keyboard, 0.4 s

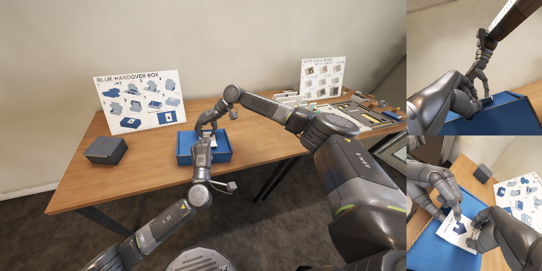R 25 440 466, 2 100 1, -100 2 -2, 30, tips 15 25 125, 21 70 125, 4 70 125, -13 70 122, -28 72 109. L 32 428 395, 18 42 89, 17 88 -45, 12, tips 15 -27 125, 15 -65 125, 7 -43 74, -10 -41 66, -22 -39 59. Base. Head -14 39. Camera 1332, 1 69 72, 100 -2 0

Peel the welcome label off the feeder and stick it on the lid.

R> z5 L> d1 s16 x1 thumb 0 -1 -1
